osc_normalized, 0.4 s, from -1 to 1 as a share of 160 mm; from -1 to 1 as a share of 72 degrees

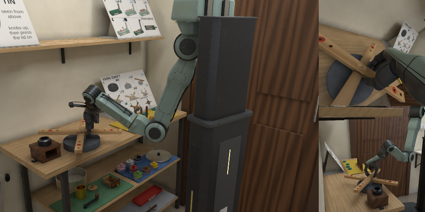R 526 259 905, 2 4 -100, 88 -47 0, 28, tips 20 32 148, 31 79 150, 8 79 150, -13 51 67. Base. Camera -822 855 1504, 75 -59 -30, -61 -79 2

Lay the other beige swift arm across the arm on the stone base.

[-0.018, -0.013, -0.006, 0.000, 0.000, 0.000, 0.78, 0.000, 0.000, 0.000, 0.000, 0.000, 0.000, 0.000, 0.000, 0.000, 0.000, 0.000, 0.000, 0.000, 0.000, 0.000]
